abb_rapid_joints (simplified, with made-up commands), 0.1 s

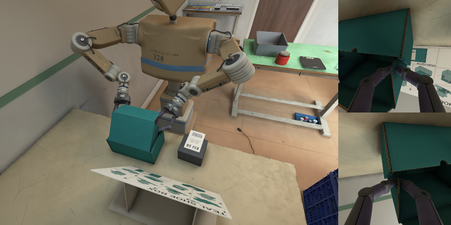R joints 102 27 -145 126 20 -66 32, 475 -134 125, 83 30 -47, -23 95 21, 0, tips 0 -5 144, 0 9 146. L joints 102 20 -134 125 -6 -68 53, 465 78 131, 81 -35 -47, 28 94 -21, 2, tips 0 10 145, 0 -9 147. Torso joints 477. Base. Camera 908 323 735, -66 -27 -70, -36 93 -3
T_ROB_R: MoveAbsJ [102.5,27.4,-145.2,126.4,20.2,-65.9,31.9], v10, fine, tool0;
T_ROB_R: g_MoveTo 0.0;
T_ROB_R: Set_thumb [0.0,-5.2,144.1];
T_ROB_R: Set_index [0.0,9.0,145.7];
T_ROB_L: MoveAbsJ [101.6,20.1,-133.6,124.7,-5.8,-68.1,52.5], v10, fine, tool0;
T_ROB_L: g_MoveTo 1.9;
T_ROB_L: Set_thumb [0.0,9.5,144.8];
T_ROB_L: Set_index [0.0,-9.0,146.9];
Set_torso [477.4];
Set_base [0.0,0.0,0.0];

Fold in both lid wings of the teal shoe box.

T_ROB_R: MoveAbsJ [102.3,27.3,-145.3,126.1,20.3,-65.7,31.9], v20, fine, tool0;
T_ROB_R: Set_thumb [0.0,3.3,140.2];
T_ROB_R: Set_index [0.0,-8.2,137.1];
T_ROB_L: MoveAbsJ [97.3,25.1,-122.5,130.1,-23.5,-71.1,59.3], v500, fine, tool0;
T_ROB_L: g_MoveTo 27.1;
T_ROB_L: Set_thumb [0.0,29.5,144.8];
T_ROB_L: Set_index [0.0,-29.0,145.9];
Set_base [0.0,0.1,0.0];
